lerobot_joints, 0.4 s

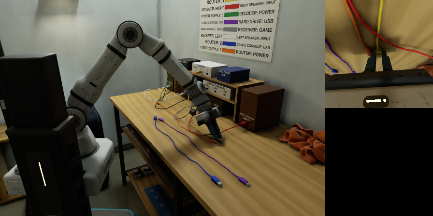R joints 75 34 104 -56 38 106, 104 -601 22, -42 -39 -82, 69 -73 0, 14. Torso joints 353. Base. Camera -763 -423 491, 93 6 -36, 5 -100 -3
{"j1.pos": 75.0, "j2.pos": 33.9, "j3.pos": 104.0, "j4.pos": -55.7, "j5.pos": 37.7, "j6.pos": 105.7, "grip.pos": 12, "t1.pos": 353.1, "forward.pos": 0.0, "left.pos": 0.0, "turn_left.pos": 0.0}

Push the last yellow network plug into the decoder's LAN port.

{"j1.pos": 73.6, "j2.pos": 22.8, "j3.pos": 114.4, "j4.pos": -55.4, "j5.pos": 36.7, "j6.pos": 103.3, "grip.pos": 0, "t1.pos": 353.2, "forward.pos": 0.1, "left.pos": 0.0, "turn_left.pos": 0.0}
